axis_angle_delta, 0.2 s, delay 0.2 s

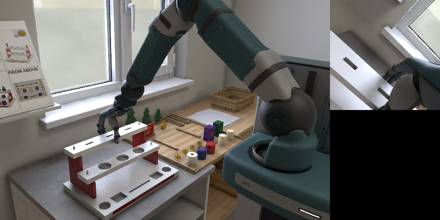R 83 -607 964, 0 -1 -100, 1 -100 1, 70, tips 15 4 125, 21 89 126, 4 89 126. Base. Camera 673 192 1439, -70 -62 -35, -67 74 3

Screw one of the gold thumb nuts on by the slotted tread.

position: 0.0 0.0 2.7; gripper: 6.9; thumb: 0.0 0.1 0.0; index: 0.0 0.1 0.0; middle: 0.0 0.1 0.0
base: 0.0 0.0 0.0
